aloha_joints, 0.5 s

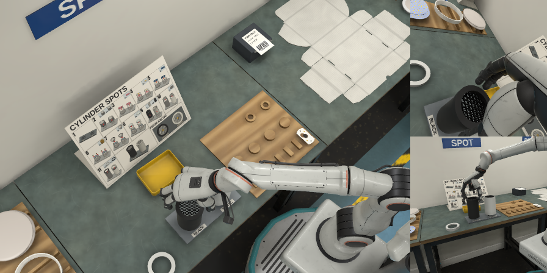R joints -35 -5 105 -15 50 -11, 505 327 165, 0 -1 -100, 84 55 -1, 106, tips 22 2 177, 34 130 178, 9 130 178, -14 58 91, -30 55 84. Torso joints 323. Base. Camera 214 678 1566, 26 -36 -89, -76 -65 4
[-0.603, -0.087, 1.836, -0.261, 0.878, -0.195, 0.78, 0.022, 0.002, 0.177, 0.034, 0.130, 0.178, 0.009, 0.130, 0.178, -0.014, 0.058, 0.091, -0.030, 0.055, 0.084, 0.323, 0.000, 0.000, 0.000]

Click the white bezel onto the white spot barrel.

[-0.626, -0.074, 1.774, -0.282, 0.937, -0.206, 0.78, 0.022, 0.003, 0.177, 0.034, 0.130, 0.178, 0.009, 0.130, 0.178, -0.014, 0.057, 0.094, -0.029, 0.055, 0.084, 0.323, 0.000, 0.000, 0.000]
